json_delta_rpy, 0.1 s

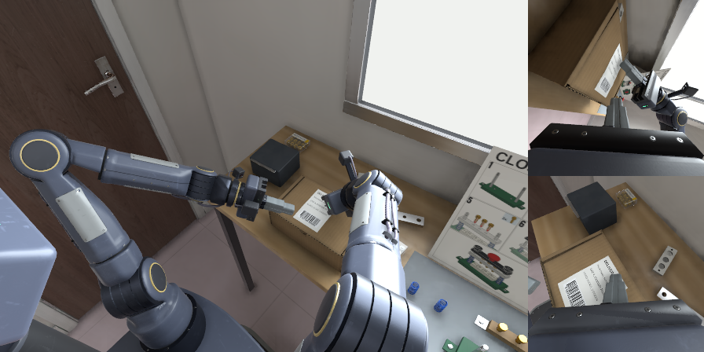R 541 -7 99, 26 56 -79, 91 -42 1, 0. L 427 48 131, 52 -77 -37, 33 -22 92, 0. Base. Camera 105 -258 745, 44 52 -74, 67 -73 -11

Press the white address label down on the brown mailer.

{"left": {"position": {"x": 10.4, "y": -2.4, "z": -0.9}, "rotation": {"roll": 3.1, "pitch": 0.4, "yaw": -1.7}}}
